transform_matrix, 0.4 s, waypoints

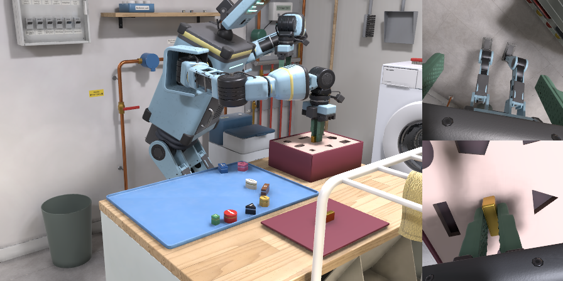R 564 -286 109, 0 1 -100, 84 -54 -1, 13. L 343 129 271, 0 0 -100, 0 -100 0, 110. Base. Camera 792 -1782 535, -37 88 -29, 92 39 0
right matrix: 0.536 0.844 -0.005 0.564 0.844 -0.536 0.005 -0.286 0.002 -0.007 -1.000 0.109; gripper: 0.013
left matrix: 1.000 0.001 0.000 0.343 0.001 -1.000 -0.001 0.129 0.000 0.001 -1.000 0.271; gripper: 0.110
base: 0.000 0.000 0.000

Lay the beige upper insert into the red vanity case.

right matrix: 0.536 0.844 -0.005 0.565 0.844 -0.536 0.006 -0.285 0.002 -0.007 -1.000 0.099; gripper: 0.006
left matrix: 1.000 0.001 0.000 0.342 0.001 -1.000 0.000 0.129 0.000 0.000 -1.000 0.271
